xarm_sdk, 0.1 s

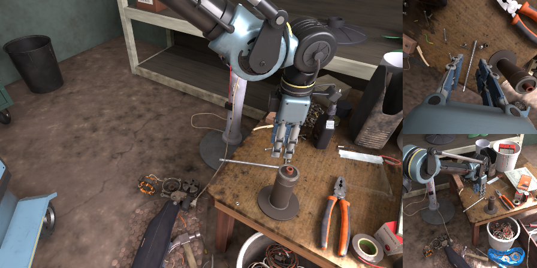R 149 -944 86, 0 -3 -100, -93 38 -1, 39. Camera -251 -660 530, 72 -15 -68, -20 -98 0
arm.set_servo_cartesian([148.6, -944.0, 85.8, -179.5, -1.6, -112.2])
arm.set_gripper_position(275)

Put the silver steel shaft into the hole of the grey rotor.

arm.set_servo_cartesian([148.2, -946.1, 82.8, -179.4, -1.8, -112.3])
